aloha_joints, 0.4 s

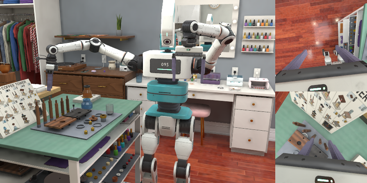R joints -20 118 -8 52 126 -77 24, 363 -742 229, 6 -12 -99, -87 -50 0, 64. L joints 139 25 -123 72 -47 97 -144, 497 195 375, 0 0 -100, 0 -100 0, 128. Torso joints 390. Base. Camera 1813 364 654, -92 -30 -25, -31 95 0
[2.418, 0.438, -2.151, 1.249, -0.824, 1.694, -2.511, 1.00, -0.351, 2.053, -0.147, 0.903, 2.194, -1.352, 0.412, 0.50, 0.390, 0.000, 0.000, 0.000]

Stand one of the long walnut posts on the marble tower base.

[2.417, 0.439, -2.151, 1.250, -0.824, 1.693, -2.511, 1.00, -0.506, 2.078, -0.026, 0.905, 2.229, -1.293, 0.360, 0.50, 0.391, 0.000, 0.000, 0.000]
